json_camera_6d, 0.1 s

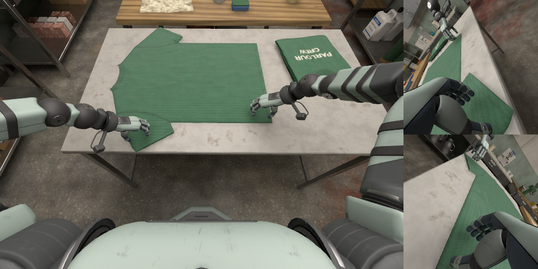R 237 -79 724, 0 47 88, -96 -23 12, 48, tips 13 9 105, 18 70 106, 3 70 105, -10 70 102. L -235 6 675, -1 46 89, -91 37 -20, 53, tips 13 -7 104, 18 -72 106, 3 -72 105, -10 -73 102. Base. Head 0 62. Camera 641, 0 -47 -88
{"right": {"position": [0.237, -0.079, 0.724], "rotation": [-0.263, 0.849, -0.458, -0.965, -0.232, 0.124], "gripper": 0.048, "thumb": [0.013, 0.009, 0.105], "index": [0.018, 0.070, 0.106], "middle": [0.003, 0.070, 0.105], "ring": [-0.010, 0.070, 0.102]}, "left": {"position": [-0.235, 0.006, 0.675], "rotation": [0.419, 0.806, -0.418, -0.908, 0.367, -0.202], "gripper": 0.053, "thumb": [0.013, -0.007, 0.104], "index": [0.018, -0.072, 0.106], "middle": [0.003, -0.072, 0.105], "ring": [-0.010, -0.073, 0.102]}, "base": [0.000, 0.000, 0.000], "head": [-0.002, 1.082]}

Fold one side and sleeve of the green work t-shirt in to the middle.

{"right": {"position": [0.241, -0.076, 0.731], "rotation": [-0.263, 0.849, -0.458, -0.965, -0.232, 0.124], "gripper": 0.049, "thumb": [0.013, 0.008, 0.105], "index": [0.018, 0.069, 0.106], "middle": [0.003, 0.070, 0.105], "ring": [-0.010, 0.070, 0.102]}, "left": {"position": [-0.231, 0.009, 0.682], "rotation": [0.419, 0.806, -0.417, -0.908, 0.367, -0.203], "gripper": 0.053, "thumb": [0.013, -0.006, 0.104], "index": [0.018, -0.072, 0.106], "middle": [0.003, -0.071, 0.105], "ring": [-0.010, -0.073, 0.102]}, "base": [0.000, 0.000, 0.000], "head": [-0.002, 1.080]}
